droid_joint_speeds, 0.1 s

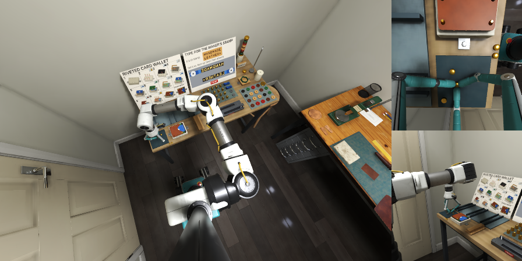R joints 99 3 -108 79 -83 74 98, 493 150 -15, 0 0 -100, -92 40 0, 7, tips 0 -10 167, 9 6 167, -8 5 167. Torso joints 289. Camera 107 -20 968, 34 -11 -93, -30 -95 0

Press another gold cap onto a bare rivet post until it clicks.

[0.07, 0.02, 0.05, 0.05, 0.05, 0.06, 0.01, 1.00, 0.000, 0.000, 0.000, 0.000, 0.000, 0.000, 0.000, 0.000, 0.000, 0.000]
